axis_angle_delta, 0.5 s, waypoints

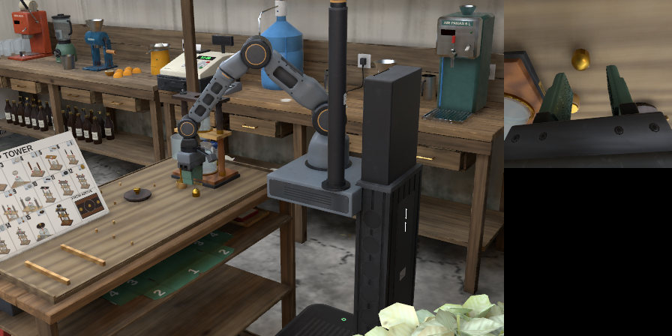R 457 247 83, 0 1 -100, -11 99 1, 44. Base. Camera -890 1695 833, 56 -75 -34, -81 -59 -4

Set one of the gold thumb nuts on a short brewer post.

position: -0.1 -1.1 -5.7; rotation: -0.75 -0.66 -0.04 0.5
base: 0.0 0.0 0.0
